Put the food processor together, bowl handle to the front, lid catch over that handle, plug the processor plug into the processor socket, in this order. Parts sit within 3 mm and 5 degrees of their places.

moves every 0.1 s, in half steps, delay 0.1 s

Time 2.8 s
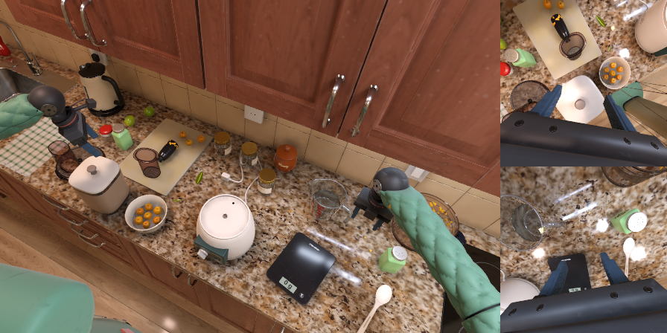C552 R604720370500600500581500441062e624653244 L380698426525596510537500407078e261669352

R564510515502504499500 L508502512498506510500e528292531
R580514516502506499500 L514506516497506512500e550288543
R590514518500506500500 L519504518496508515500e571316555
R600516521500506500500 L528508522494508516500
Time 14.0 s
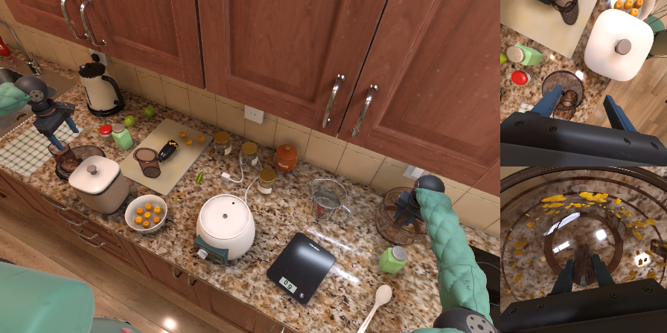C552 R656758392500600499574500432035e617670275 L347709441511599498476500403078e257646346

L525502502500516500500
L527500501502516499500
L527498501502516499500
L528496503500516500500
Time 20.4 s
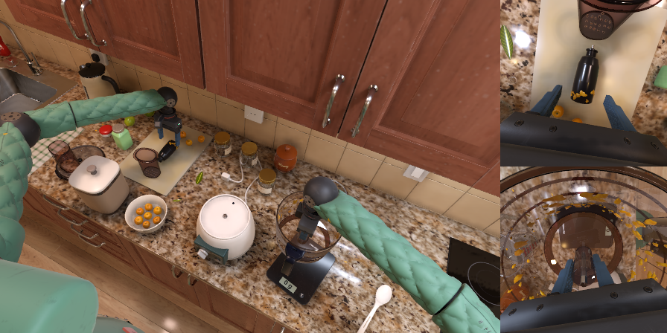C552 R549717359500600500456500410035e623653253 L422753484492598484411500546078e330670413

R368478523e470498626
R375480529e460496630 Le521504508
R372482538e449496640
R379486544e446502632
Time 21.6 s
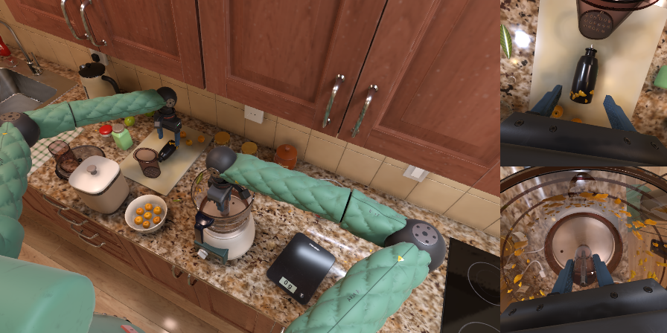C552 R489716382500600500456500410035e597653316 L421753484492598484411500546078e330670413

hold
hold
hold
hold
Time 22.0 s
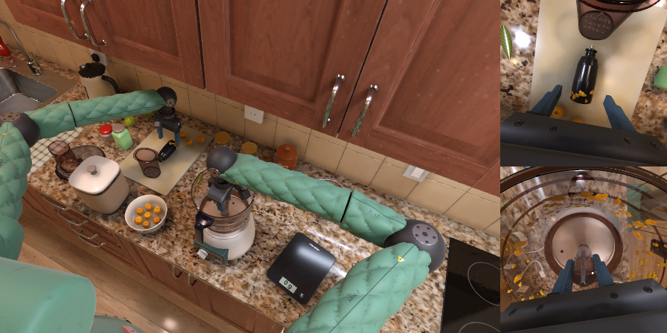C552 R489717382500600500456500410035e597653317 L421753484492598484411500546078e330670412

R502494495 L503496497
R504496494
hold
hold
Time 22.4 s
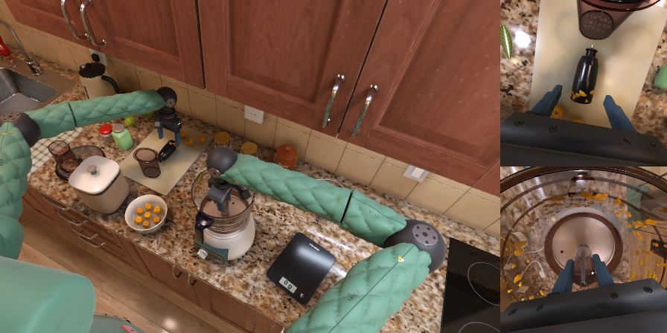C552 R489717382500600500456500410035e597653316 L421753484492598484411500546078e330670413

hold
hold
R500506500 L499518494
R501520502 L497538488
R500524500 L496552486501498502500
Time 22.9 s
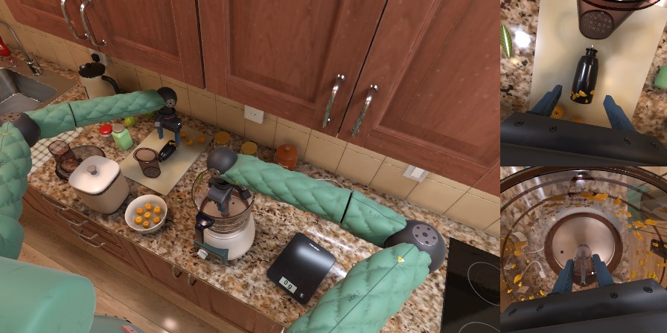C552 R489719382500600500456500410035e596655316 L421756483492598484411500546078e330672412

R501516497 L497546488
R500512496 L497538488
R500510496 L497522493
L498508495
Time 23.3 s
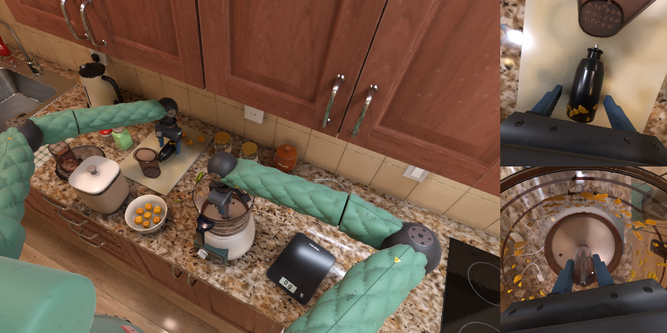C552 R489723383500600500456500410035e596657317 L421766482491598484411500546078e330676412

L500500496
hold
R501502497500500500528 L501496497500500500460
L501496497500500500460
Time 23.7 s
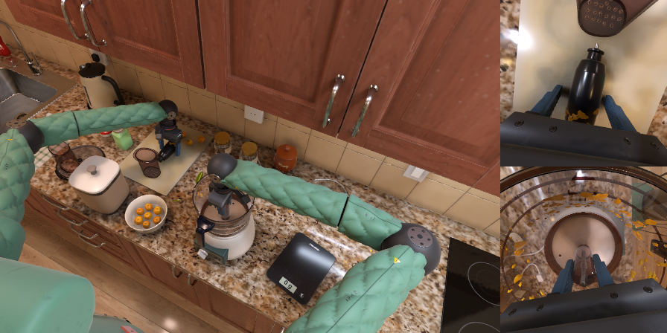C552 R489724382500600500456500410035e596658317 L420767481491598484411500546078e330677412

L501496497500500500460
L502496499500500500460
L501496497500500500490
L501496497500500500490
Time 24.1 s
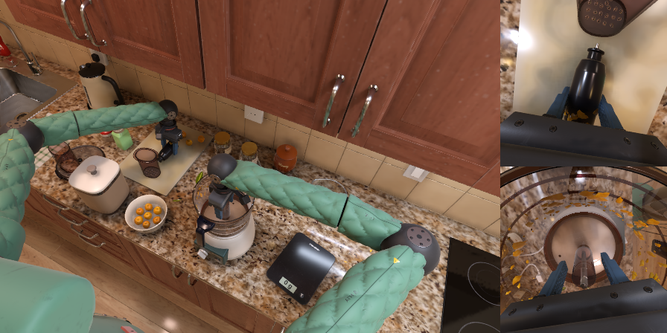C552 R489725383500600500456500410063e596658317 L420767481491598484411500546049e331677412

L500496496500500500490
hold
hold
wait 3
R501476497 L499478498e520492511
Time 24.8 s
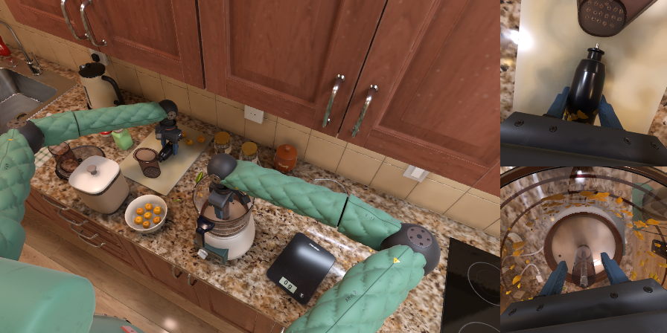C552 R489724382500600500456500410063e596658317 L420767481492598484411500546049e331677412

R501450497e497476503 L502462499e518488510
R500420496e497458503 L512454497500498500500e519496507
R500400496501500502516e498452501 L524454491496496502500e532496512
R500396496506500504500 L546440481491490504500e554492522
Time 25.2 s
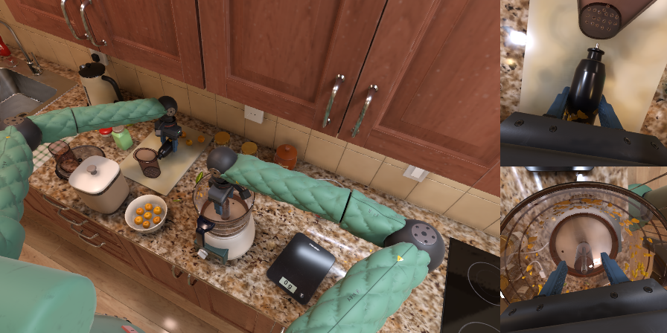C552 R489715383500600500456500410063e596652316 L421762482492598484411500545049e330674412

R503396497517500508500 L568420471484482507500e572484529
R505398496534500517500 L579408455474472510500
R504396494552500527500 L580400439467464510500
R503392492558500531500 L576398426463462510500
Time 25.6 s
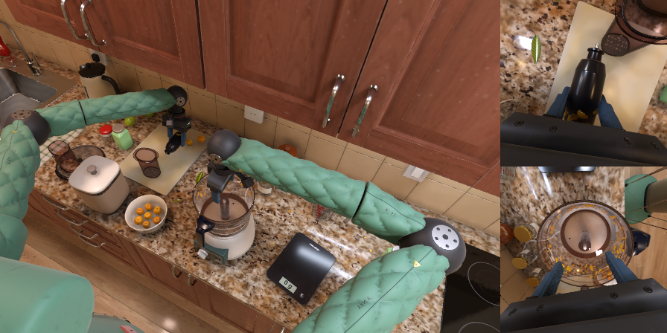C552 R489691382491598518455512411079e604643305 L436745474490594468405500530049e341669417

R502394490555500530500 L570398417461462507500e551494514
R501416493540500519500 L564402414460462503500e535496508
R499440494523500512500 L562402410459460501500e525502506
R497470497 L558410410460462499500e509510500
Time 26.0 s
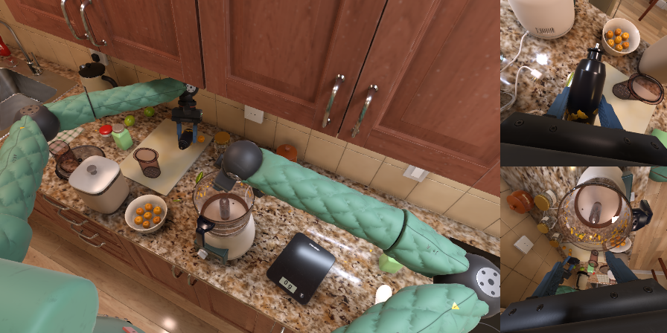C552 R490672381476584548451533419079e610643293 L449726459497583445400500505049e345667418

L556412406460462494500e494514496
L556410397460460490500e481516493
L557416393462462489500e474516490
L555420389464466488500e473522488
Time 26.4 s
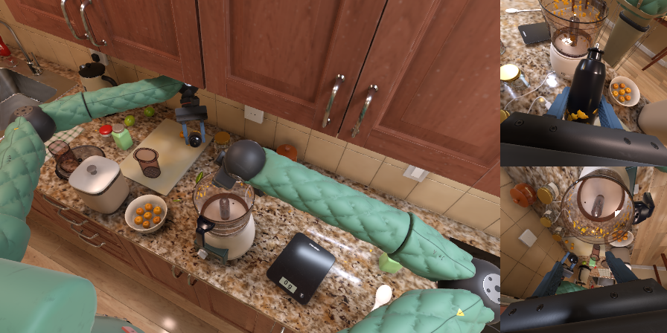C552 R490669381474582551451534420079e611643291 L463705436521562424404500474049e338668416

L553428386466470487500e477528488
L554440383473480488500e488524492
L555456380480488489500e504522498
R502498499 L557476384489494494500e522520505
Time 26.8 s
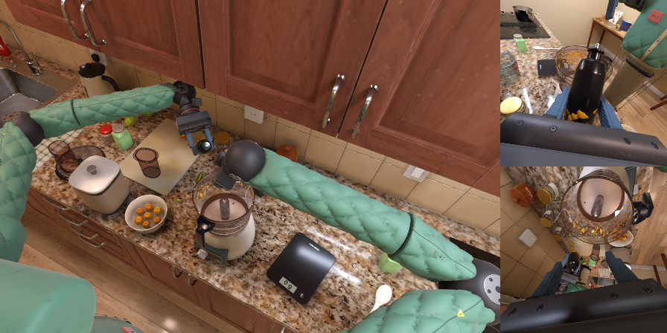C552 R490669381474582551451534420079e611643291 L473693415538544419409500458049e333670414

L555496394e535522508
L545508420e533516509
L532508444499500498500
L515504471
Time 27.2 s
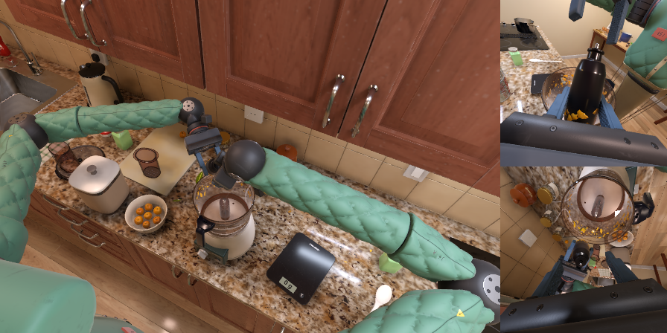C552 R490669381474582551451534420079e611643291 L483691394541539418410499455049e337673415

hold
hold
hold
hold
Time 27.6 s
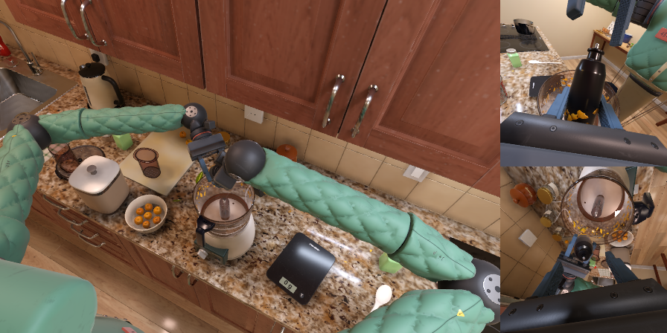C552 R490669381474582551451534420079e611643291 L485691390541539418410500455049e338674415

hold
R494514507
R489530518502500499500
R484544527e487528530
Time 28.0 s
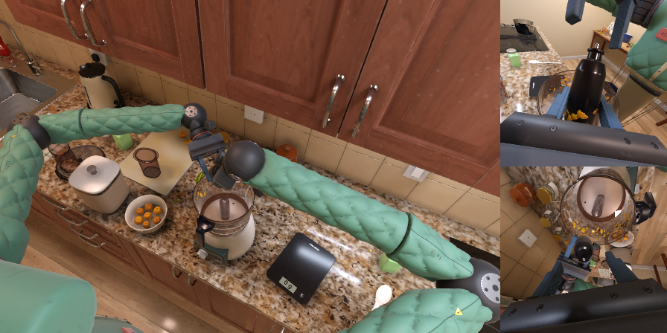C552 R489671382474582551451534420079e611644292 L485691390541539418410500455049e338674415

R483548530e485530531
R486546526503502501500e487534526
R488540521e487534524
R491526513e489520518
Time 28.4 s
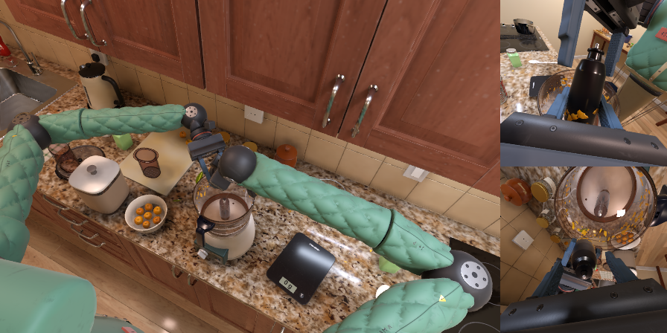C552 R486683390475581552450535421079e608650299 L485692391541539417410500456049e338674415

R493516508e493518514
hold
R499500498
hold
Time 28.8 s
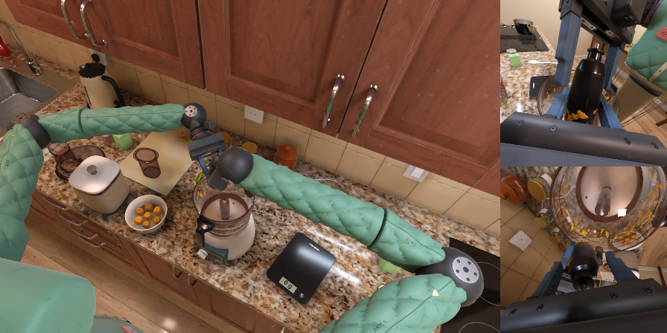C552 R485685391475581553450536421079e607652300 L485691391541539418410500456049e338673415

R501496497500500500460
R501496497500500500460
R501498497500500500460
R500498496500500500460
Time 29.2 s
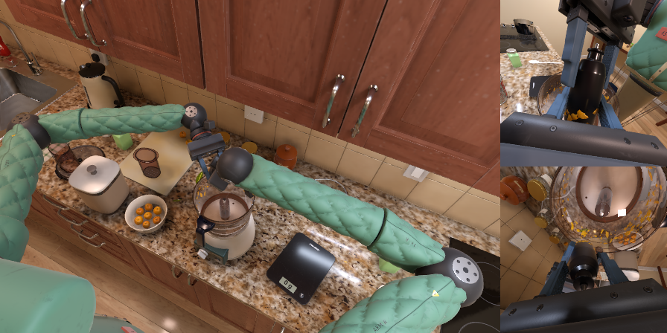C552 R485685391475581552450535421047e607652300 L485692391541539418410500455049e338674415

R498496496500500500490
R498496496500500500490
R499496498500500500490
hold
R500498496
R500498496
hold
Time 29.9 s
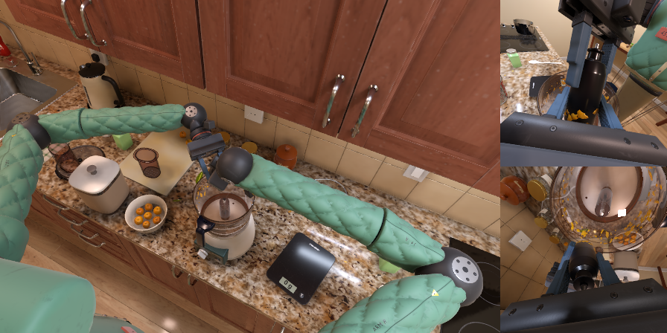C552 R485685391475581552450535421047e607652300 L485692391541539417410500456049e338674415

hold
hold
L501496497500500500530
hold
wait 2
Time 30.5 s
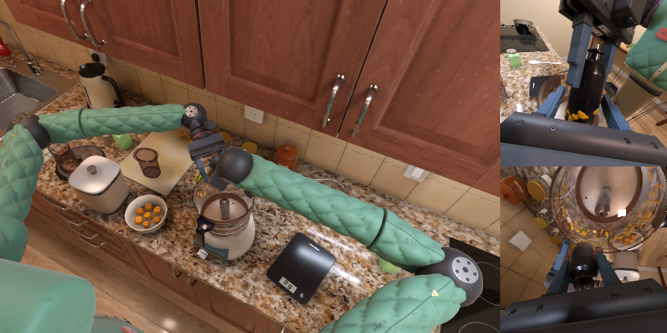C552 R485685391475581552450535421047e607652300 L485691391541539417410500456078e338674415

L500498496
hold
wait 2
L491488515
L483480534500500500522
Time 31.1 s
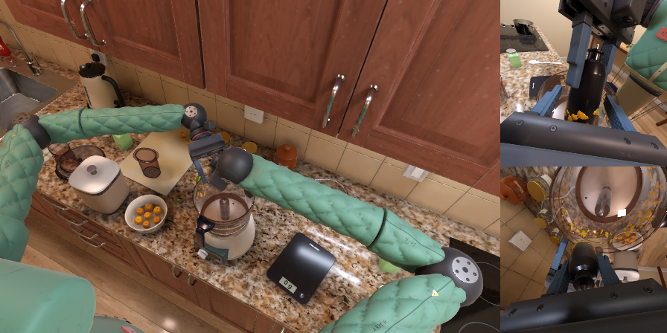C552 R485685391475581552450535421047e607652300 L485691392541539417410500456079e337673415

L478476543
R500496496499500498500 L475480538
R503500492490500493500 L464490532503498501500e485496496
R506502484480500489500 L447502524e469494490
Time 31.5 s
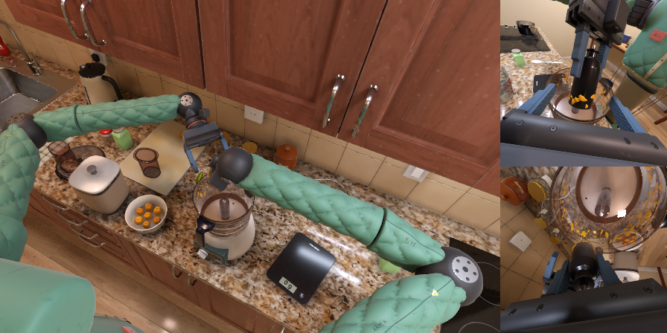C552 R485685391476582551451535420047e607652300 L480687400541539417410500455101e335673414

R507506477466500483500 L418514527505498502500e444492479
R509506472455500479500 L392522534509496505500e426494468
R509506472452500476500 L380526540515494509500e418492460
R513506470451500474500 L373530540518492511500e414480456
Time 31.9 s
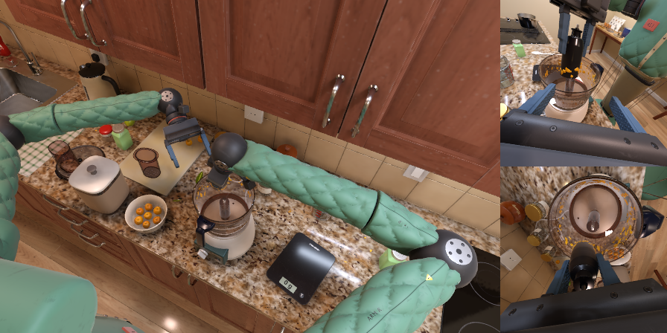C552 R487687387486595528454519413047e603645307 L461691407542544421412500453101e321670409

R512512473460500479500 L375532539522490514500e414476451
R510518478472500486500 L378534540525488517500e419478449
R509526487485500491500 L380532541528488518500e426478448
R507532492 L380532540529488520500e432482447
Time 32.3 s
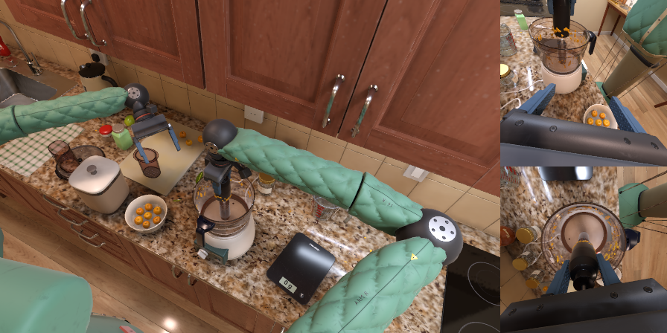C552 R488691382499600502455501410047e597639315 L434699417543561433416500446101e300664397

R503532497 L378532540528486522500e436482446
R501530497 L372532543529484524500e439480444
R499530498 L371534546530484526500
R501532497 L371532546530484528500
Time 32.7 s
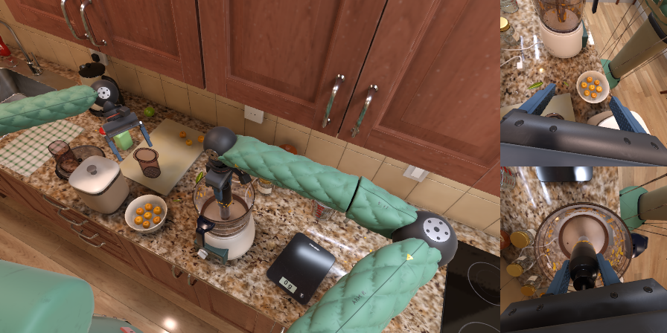C552 R489698382500600501455501410047e596643316 L407707427538579453423499437101e283659383

R502544495 L373534545529484529500
R503552497 L375532544526486528500
R501552497e493528510 L375530544523486527500
R502548499 L370532544523486527500e468490459
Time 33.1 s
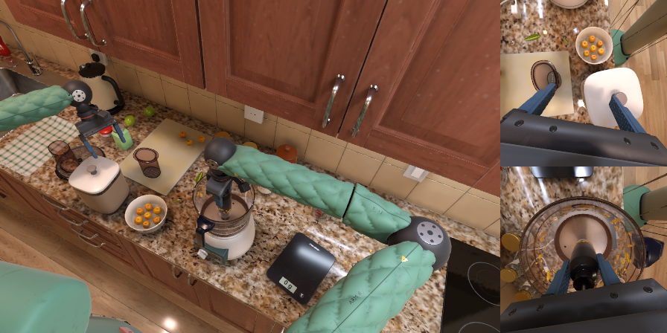C552 R489710382500600501456501410047e597649316 L376715439524594476432498427101e269657366

R501536497 L371532541521486526500
R500524496 L373530540520488524500
R502520495 L371532541517490523500
R503514497 L371530541514490522500
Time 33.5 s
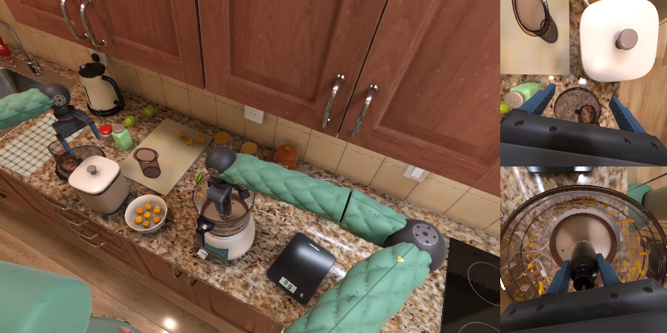C552 R489717382500600501456501410047e597652316 L351722447510599490438498421101e263655358

R501508497 L377532539512492517500
L384532535509496511500
R501506497 L405528528506498508500
L430524521502498505500
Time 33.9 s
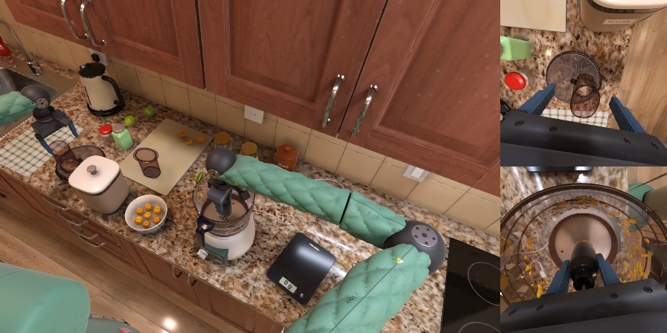C552 R489717382500600501455501410047e597653316 L325729455500600497443498418101e259653351

L463522510
L488518503
L500510500
hold
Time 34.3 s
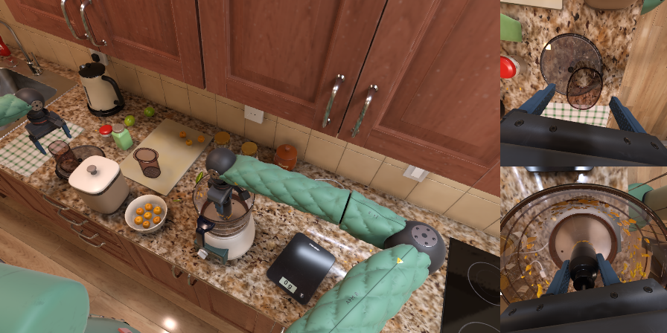C552 R489717382500600501455501410047e597653316 L318734458499600498443497418101e259653350

hold
hold
R499500498
R499496498
R499494498
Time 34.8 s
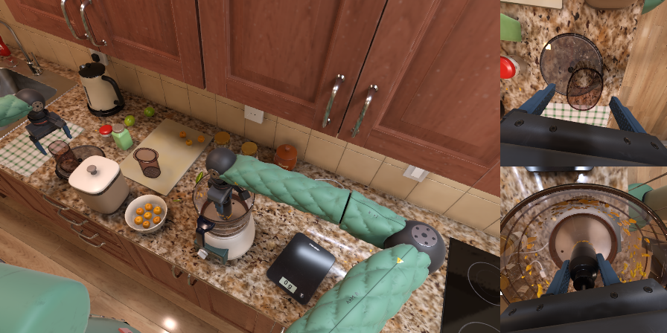C552 R489717382500600501455501410047e597653316 L318734458498600498443497418101e259654350

hold
L500494496
R500494496
R500494496
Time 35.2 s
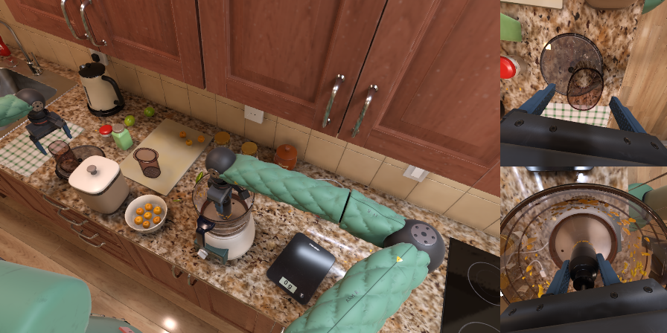C552 R489717382500600501455501410047e597653316 L318734458498600498443497418101e259654350

hold
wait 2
R500494496
R500492496
hold
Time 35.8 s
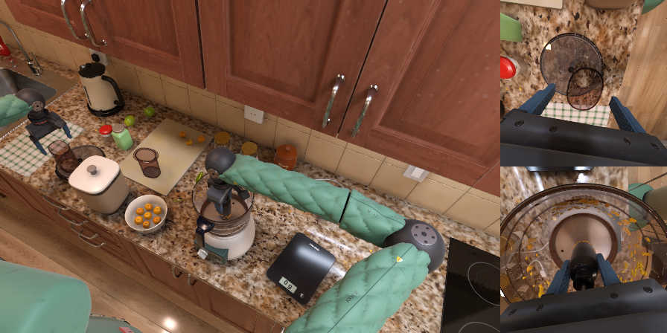C552 R488717382500600501456501410047e597653316 L318734458498600498443497418101e259653349

hold
hold
R501496497 L500514496
R502498499 L500532496
L502548495503500501500
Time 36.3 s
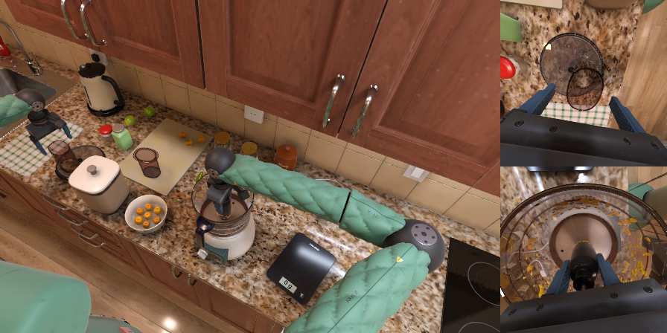C552 R488717382501600501456501410047e597653316 L318736458498600498443497418101e259654350

R501498497 L502554495
L499550494
L499538494
L499526494
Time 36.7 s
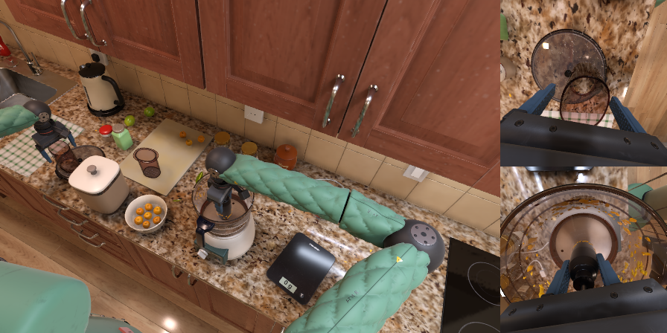C552 R489717382500600500455500410047e597653316 L318747458498600499443498418101e259655351

L500518496
hold
hold
R501496497502500499532 L501496497500500500460
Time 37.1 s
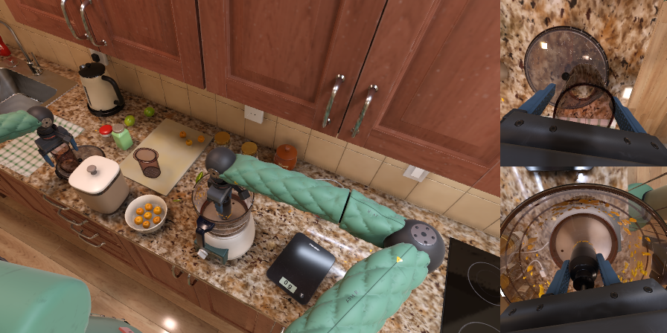C552 R489717382500600501455501410047e597653316 L317752457498600499443498418101e260655352

L501496497500500500460
L501496497500500500460
L501496497500500500460
L501496497500500500460
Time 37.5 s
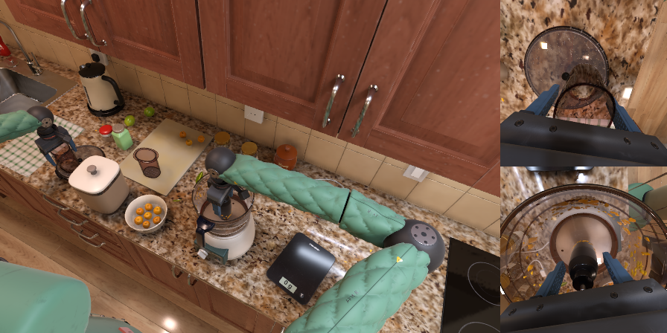C552 R488717382500600501455501410079e596653316 L317752457498600498443498418077e260655352

L501496497500500500490
L501496497500500500490
L501496497500500500490
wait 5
R502498495
R502500495
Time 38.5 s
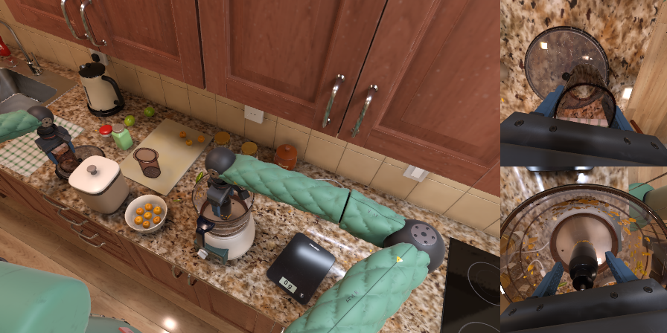C552 R489717382501600501455501410079e597653316 L318752457498600498443498418071e260655352

R501500497
hold
R501498497
hold
R500494496 L501492497
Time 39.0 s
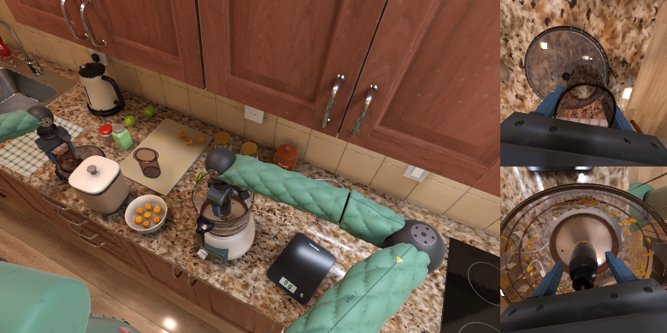C552 R489717382501600501455501410079e597653316 L318752457498600498443498418071e260655352

R500476496 L501474497
R501454497 L503446497
R503432497 L505410496
R502418495 L509382496502498499500
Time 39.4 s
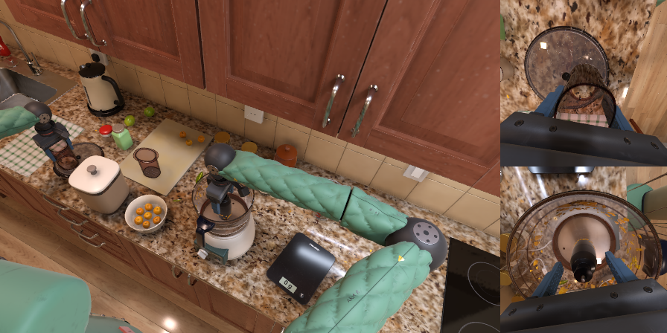C552 R489709382501600501455501410079e597649316 L318742457498600498443497418071e259654350

R502430495 L519368498502494499500
R503452497 L530366497500490500500
R512468492 L548372498500488500500
R526470484 L564382495500486500500
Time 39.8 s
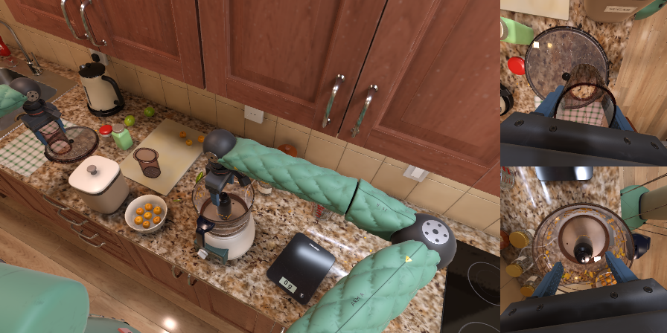C552 R489699382501600501455502410079e597644315 L322718457498600499448498415071e258652348

R550460466e530480455 L585398483500484500500
R573450449e542478433 L600412470502482499500
R587442436e551478413 L611426454501482497500
R595440433498500501500 L614436446501484497500
